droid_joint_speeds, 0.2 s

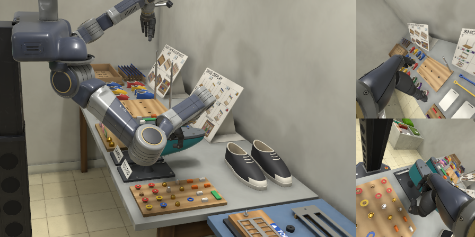R joints 42 61 -73 83 97 -98 -81, 425 -131 149, -1 2 -100, -51 86 2, 17, tips 17 24 106, 17 69 108, 6 44 74, -10 40 66, -22 39 60. L joints 56 100 -57 54 43 -104 53, 539 559 429, -1 0 -100, -34 -94 0, 96, tips 15 12 123, 21 -106 124, 4 -106 125, -13 -107 122, -28 -104 102. Torso joints 644. Base. Camera -43 -1451 753, 33 88 -33, 94 -33 6

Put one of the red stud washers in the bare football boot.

[0.27, -0.43, -0.35, 0.14, -0.29, -0.04, -0.56, 0.82, 0.000, 0.000, 0.000, 0.000, 0.000, 0.000, 0.000, 0.000, 0.000, 0.000, 0.000, 0.000, 0.000, 0.000, 0.000, 0.00, 0.00, 0.00, 0.00, 0.00, 0.00, 0.00, 0.00, 0.000, 0.000, 0.000, 0.000, 0.000, 0.000, 0.000, 0.000, 0.000, 0.000, 0.000, 0.000, 0.000, 0.000, 0.000, 0.000, 0.000, 0.000, 0.00]
